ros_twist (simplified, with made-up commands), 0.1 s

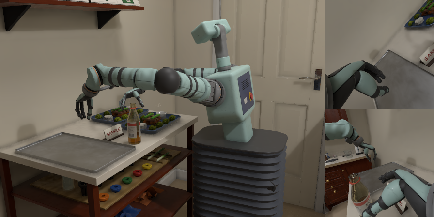R 417 271 152, -53 59 -61, 75 66 -1, 81, tips 13 -7 104, 20 86 105, 6 86 106. L 492 511 158, 0 0 -100, -100 9 0, 18, tips 13 -24 105, 21 -54 106, 5 -54 106. Base. Camera -373 1492 508, 45 -86 -25, -89 -46 -2

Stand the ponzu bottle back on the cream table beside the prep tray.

right_twist: {linear: {x: -0.167, y: -0.008, z: 0.135}, angular: {x: -0.89, y: -0.62, z: -0.68}}
right_gripper: {position: 0.081}
right_thumb: {thumb_x: 0.000, thumb_y: 0.000, thumb_z: 0.000}
right_index: {index_x: 0.000, index_y: 0.000, index_z: 0.000}
right_middle: {middle_x: 0.000, middle_y: 0.000, middle_z: 0.000}
left_twist: {linear: {x: 0.000, y: 0.000, z: 0.000}, angular: {x: 0.00, y: 0.00, z: 0.00}}
left_gripper: {position: 0.017}
left_thumb: {thumb_x: 0.000, thumb_y: 0.000, thumb_z: 0.000}
left_index: {index_x: 0.000, index_y: 0.000, index_z: 0.000}
left_middle: {middle_x: 0.000, middle_y: 0.000, middle_z: 0.000}
cmd_vel: {linear: {x: 0.000, y: 0.000}, angular: {z: 0.00}}
